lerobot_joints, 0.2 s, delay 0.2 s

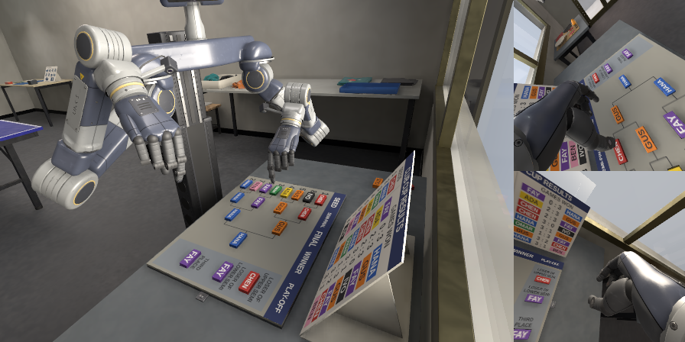R joints 71 71 -35 114 70 -114 21, 400 -351 334, 0 0 -100, 100 -1 0, 17, tips 15 24 124, 15 69 125, 7 43 74, -10 40 66, -22 39 60. L joints 33 45 -66 121 60 -91 -8, 343 9 168, 0 0 -100, -26 97 0, 51, tips 15 -2 124, 15 -92 125, 6 -44 74, -10 -41 66, -21 -39 59. Torso joints 556. Base. Camera 838 -554 546, -65 62 -44, 71 70 -7
{"right_j1.pos": 70.5, "right_j2.pos": 71.4, "right_j3.pos": -35.0, "right_j4.pos": 114.3, "right_j5.pos": 70.4, "right_j6.pos": -113.8, "right_j7.pos": 20.7, "right_grip.pos": 18, "right_thumb_x.pos": 15.2, "right_thumb_y.pos": 24.0, "right_thumb_z.pos": 124.5, "right_index_x.pos": 15.1, "right_index_y.pos": 69.3, "right_index_z.pos": 124.9, "right_middle_x.pos": 6.7, "right_middle_y.pos": 43.4, "right_middle_z.pos": 73.9, "right_ring_x.pos": -9.9, "right_ring_y.pos": 40.2, "right_ring_z.pos": 65.8, "right_little_x.pos": -21.5, "right_little_y.pos": 39.3, "right_little_z.pos": 59.5, "left_j1.pos": 33.3, "left_j2.pos": 44.8, "left_j3.pos": -65.8, "left_j4.pos": 120.7, "left_j5.pos": 60.2, "left_j6.pos": -91.2, "left_j7.pos": -8.2, "left_grip.pos": 53, "left_thumb_x.pos": 14.7, "left_thumb_y.pos": -1.9, "left_thumb_z.pos": 124.5, "left_index_x.pos": 14.6, "left_index_y.pos": -91.7, "left_index_z.pos": 125.2, "left_middle_x.pos": 6.2, "left_middle_y.pos": -43.7, "left_middle_z.pos": 74.0, "left_ring_x.pos": -9.6, "left_ring_y.pos": -40.7, "left_ring_z.pos": 66.3, "left_little_x.pos": -21.1, "left_little_y.pos": -39.5, "left_little_z.pos": 59.2, "t1.pos": 556.2, "forward.pos": 0.0, "left.pos": 0.0, "turn_left.pos": 0.0}

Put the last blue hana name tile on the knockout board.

{"done": true}
